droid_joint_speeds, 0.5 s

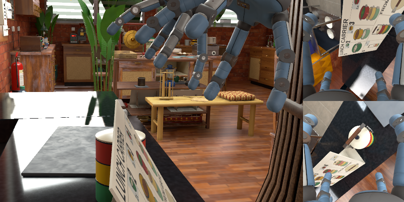R joints -27 78 -102 85 48 -90 -66, 475 393 343, 54 4 -84, -84 -6 -54, 195, tips 0 -110 179, 110 0 179, 0 110 179, -110 0 179. L joints 106 108 -136 127 14 -31 136, 413 703 355, 54 29 -79, -27 -83 -49, 195, tips 0 110 179, 110 0 179, 0 -110 179, -110 0 179. Torso joints 602. Camera 509 1239 404, -3 -98 -19, -100 3 2

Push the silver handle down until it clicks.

done
